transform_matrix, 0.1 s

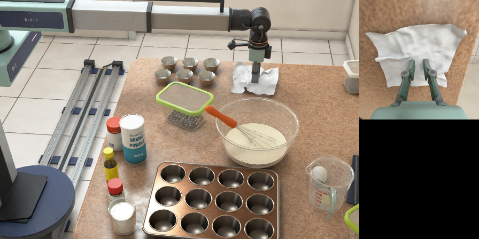R 989 72 916, 0 0 -100, 12 99 0, 20. Base. Camera 933 -1505 1988, -11 77 -63, 99 12 -3
matrix: -0.993 0.121 0.002 0.989 0.121 0.993 0.000 0.072 -0.002 0.000 -1.000 0.916; gripper: 0.020
base: 0.000 0.000 0.000

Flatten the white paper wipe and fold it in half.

matrix: -0.998 0.069 -0.003 0.995 0.069 0.998 0.007 0.107 0.003 0.007 -1.000 0.914
